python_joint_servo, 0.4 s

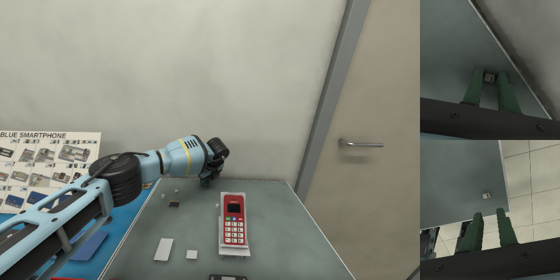R joints 146 58 -101 133 104 -88 55, 383 -231 90, 0 0 -100, 33 -94 0, 22. L joints 124 20 -95 55 -109 89 -83, 710 253 18, 18 33 -93, 87 -48 0, 22. Torso joints 302. Base. Head 22 22. Camera 232 35 438, 86 35 -38, 37 -93 0
right.servo_j([2.541, 1.009, -1.767, 2.325, 1.808, -1.529, 0.952])
right.gripper.move(0.022)
left.servo_j([2.157, 0.343, -1.651, 0.957, -1.909, 1.549, -1.447])
left.gripper.move(0.022)
torso.move(0.302)
base.move(0.000, 0.000, 0.000)
head.move(0.383, 0.385)

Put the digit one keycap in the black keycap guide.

left.gripper.move(0.013)
